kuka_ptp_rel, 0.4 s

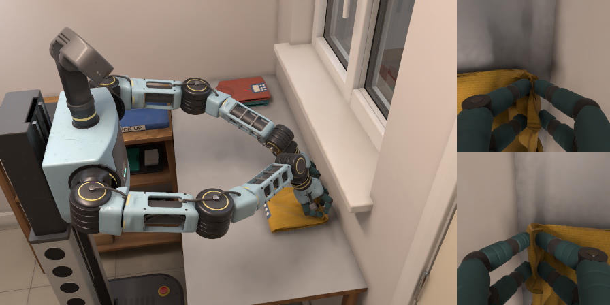R joints 79 9 -90 52 -120 62 51, 685 -65 62, 48 0 -88, -88 0 -48, 2, tips 18 -9 130, 19 9 130, -19 10 131, -19 -7 131. L joints 81 8 -94 52 -117 60 53, 682 53 62, 48 -1 -88, 88 1 48, 0, tips 18 6 131, 19 -10 131, -19 -8 129, -19 10 130. Torso joints 652. Base. Camera 303 -994 1119, 9 76 -65, 99 -14 -3

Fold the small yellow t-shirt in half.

R: PTP_REL {A1 -1.00, A2 -0.17, A3 -0.71, A4 -0.42, A5 -1.27, A6 -1.64, A7 0.88}
R: GRIP(0.0)
L: PTP_REL {A1 -1.07, A2 -0.25, A3 -0.68, A4 -0.49, A5 -1.28, A6 -1.74, A7 0.92}
